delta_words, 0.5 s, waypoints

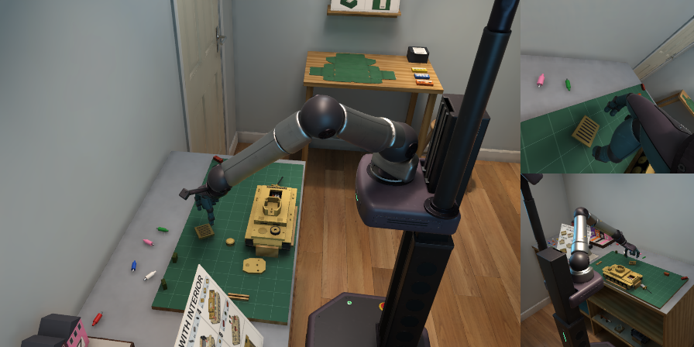R -172 912 1060, 0 100 -1, -46 1 89, 68, tips 14 6 124, 23 88 126, 6 88 125, -10 40 66, -21 39 60. Base. Camera 1010, 0 58 82, 100 0 0

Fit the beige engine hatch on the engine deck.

R left 11 down 64 near 4 cw 3 close 1t500501500i500500500m500500500r500500500l500500499 B500500500
